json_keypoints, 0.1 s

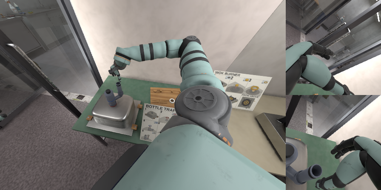R 508 -291 367, 0 2 -100, 100 -10 0, 60, tips 12 3 105, 18 76 106, 3 75 105. L 479 149 493, 43 -90 10, -88 -39 27, 81, tips 13 10 103, 18 -89 104, 3 -89 105. Base. Head -46 49. Camera 57 -57 763, 44 -47 -76, -72 -70 2
{"right": {"points": [507.8, -293.4, 487.1, 468.4, -286.8, 367.1, 548.0, -294.6, 367.2], "thumb": [12.2, 3.0, 104.6], "index": [18.0, 76.0, 105.6], "middle": [3.4, 75.1, 105.5]}, "left": {"points": [427.7, 257.0, 481.2, 434.7, 129.6, 506.5, 523.3, 168.8, 479.4], "thumb": [12.7, 10.3, 103.3], "index": [17.8, -89.0, 104.3], "middle": [3.4, -89.5, 105.3]}, "base": [0.0, 0.0, 0.000], "head": [-0.802, 0.853]}

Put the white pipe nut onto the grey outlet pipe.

{"right": {"points": [508.6, -293.2, 496.1, 469.1, -286.6, 376.1, 548.7, -294.4, 376.1], "thumb": [12.4, 2.3, 104.5], "index": [17.9, 76.1, 105.6], "middle": [3.5, 75.3, 105.5]}, "left": {"points": [428.8, 256.7, 490.7, 435.8, 129.2, 516.0, 524.4, 168.5, 488.9]}, "base": [0.0, -0.1, 0.000], "head": [-0.801, 0.852]}
